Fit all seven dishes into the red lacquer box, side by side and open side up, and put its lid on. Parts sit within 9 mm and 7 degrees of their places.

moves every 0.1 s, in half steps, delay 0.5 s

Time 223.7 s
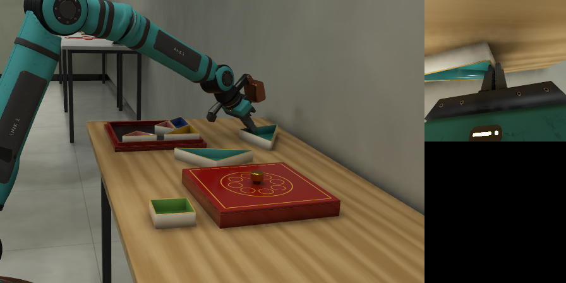C515 R536609684555575538443500583004

hold
R498490499
R497480498
R494454498500498500500
R487432498498492499500
R472416498498482499500
R452420498500470497500
R428438496501454498500
R407460497500442500500
R395480495500434500500
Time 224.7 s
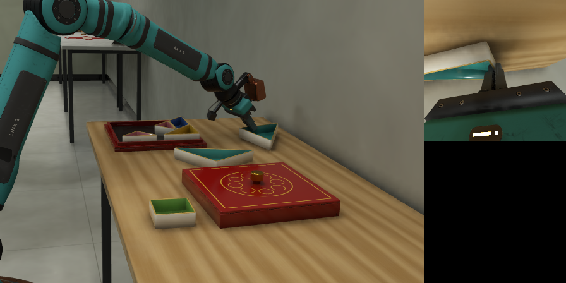C515 R536607684554575538443499582004

R387490495500430500500
R381494491500426500500
R375496491500422500500
R374496490500422500500
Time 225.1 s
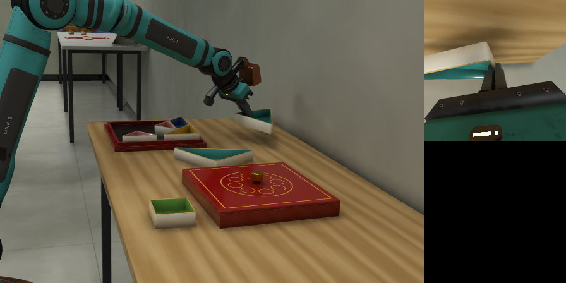C515 R529595684549575545432500573004

R372498488501420502500
R372498486500420502500
R372498483500420502500
R372500482500420500500
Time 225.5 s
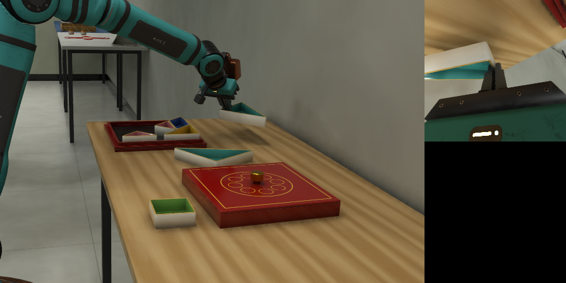C515 R512593683528575560409500542004

R371498481500420500500
R371498481500420500500
R374498479499422502500
R376498475499422502500
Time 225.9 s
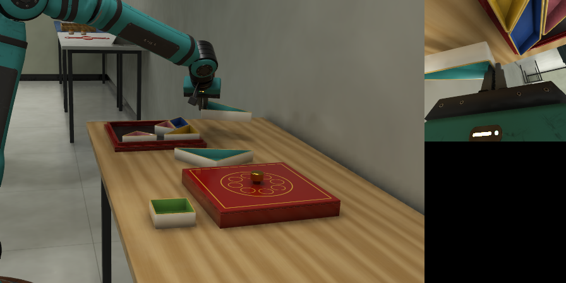C515 R491593681499575566400500499004

R379498476499424502500
R393500476499430502500
R411504480499442501500
R438512486498458501500
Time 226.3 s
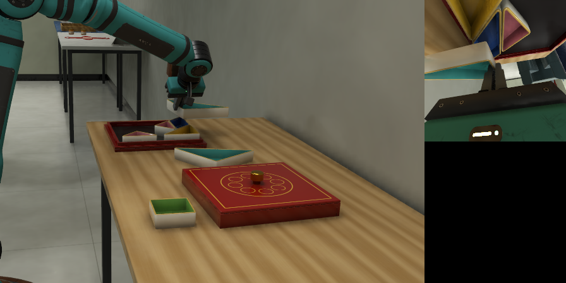C515 R470593679470575559411501455004

R462516489500476500500
R481518495500488500500
R491512496
R496506497
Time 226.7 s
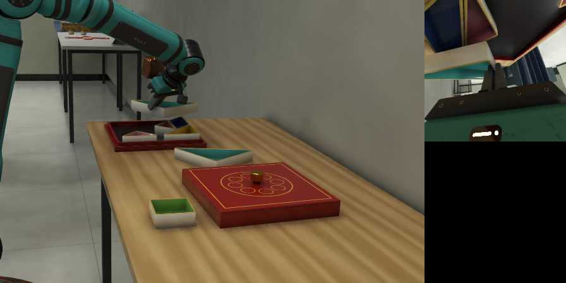C515 R451593675448575541438500422004

R499502498
hold
hold
hold
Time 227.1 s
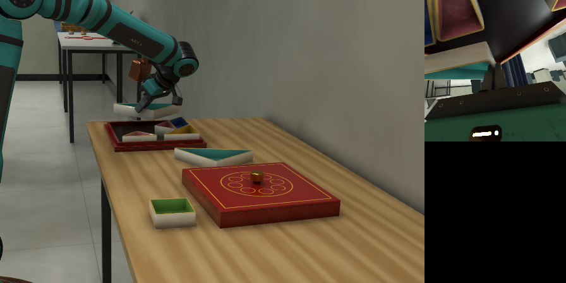C515 R443595673441575530454500411004

hold
hold
R499498498502500499500
R500500500504500498500
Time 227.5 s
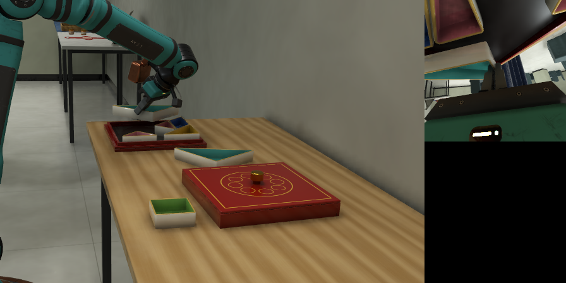C515 R442597673441575530454499411004

R500504500
R500508500504500498500
R499510498
R499510498
R499510498
R499510498
R499512498
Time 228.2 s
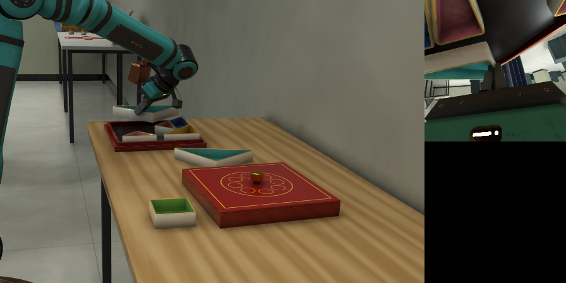C515 R442597673441575531455501411004

R499510498
R499510498
R499510498
R500512500
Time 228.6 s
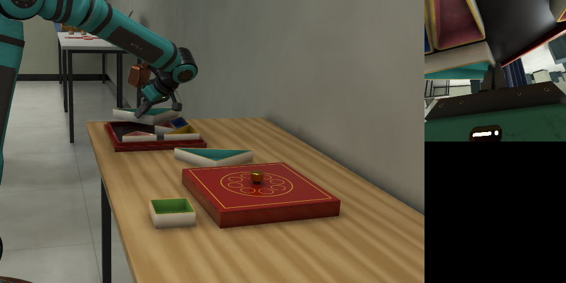C515 R442600673441575531454501411004

R501512502
R502510504
R502510504
R502508504
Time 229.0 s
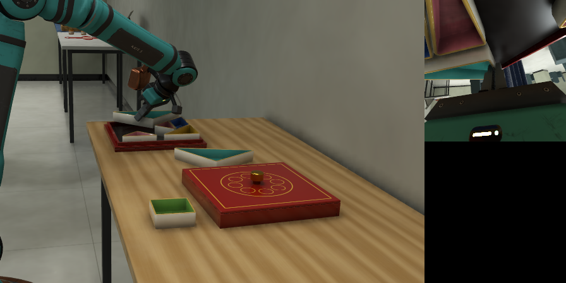C515 R442602673441575531454501411004

R501510502
R501508502
hold
hold
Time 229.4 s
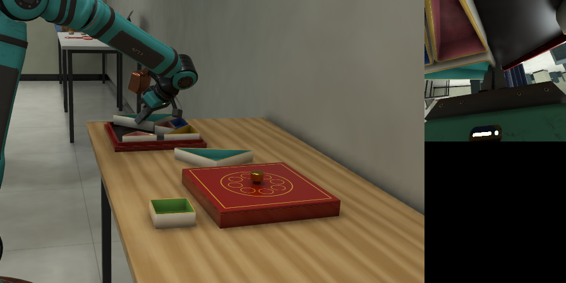C515 R443605674441575531454501411004

hold
hold
hold
hold
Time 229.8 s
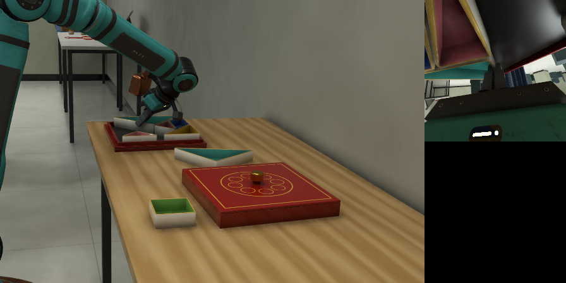C515 R443607674441575531454501411004

R500498500
hold
hold
R499498498500500500510
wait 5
R498492501
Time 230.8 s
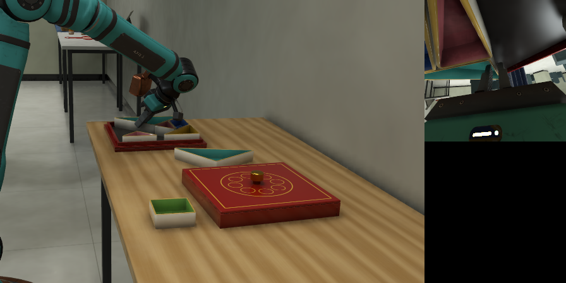C515 R443607674441575531454501411014

R498482501500500500506
R497462499
R499446498
R499446494500502500500
R503456485500506500500
R509474460500518500500
R517488433499532498500
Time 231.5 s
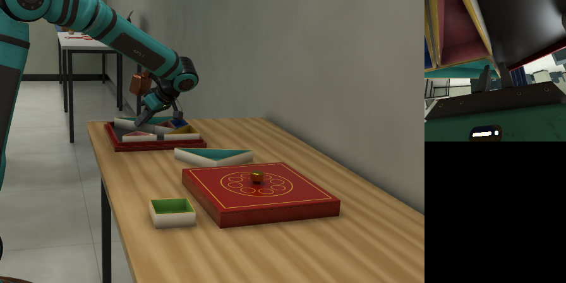C515 R443606674441575531454501411020

R523494398499548498500
R530496371499562498500
R535498354499570498500
R539498347499572498500
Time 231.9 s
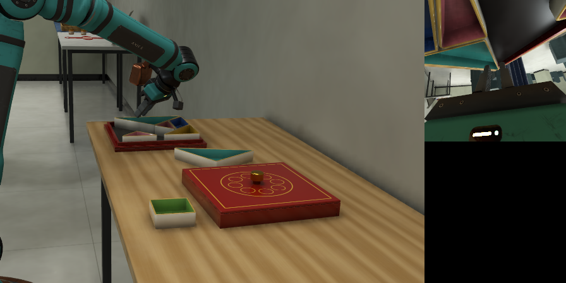C515 R444598673442575532453501412020

R541500344499572499500
R541500343497572498500
R541500340497574498500
R540498340496574498500
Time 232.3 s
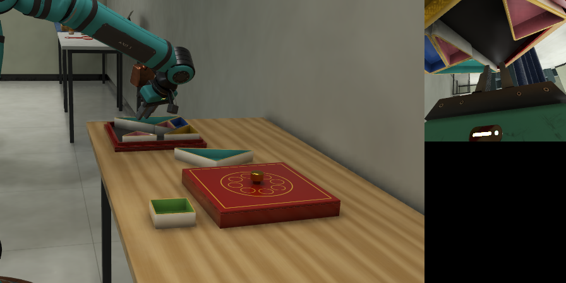C515 R448597656453575546430501428020

R542498337496574499500
R544498338496574499500
R545500336496574500500
R543500335496574500500
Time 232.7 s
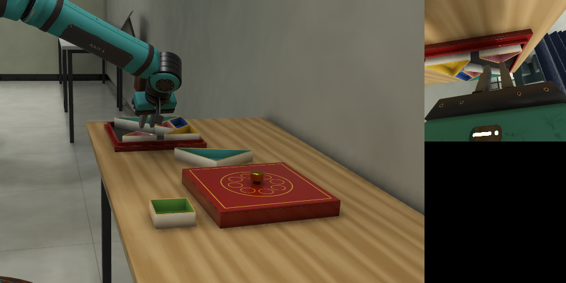C515 R455597631476575561407501462020

R543500332496574498500
R542498331496574499500
R542498328498574499500
R542498328498574501500
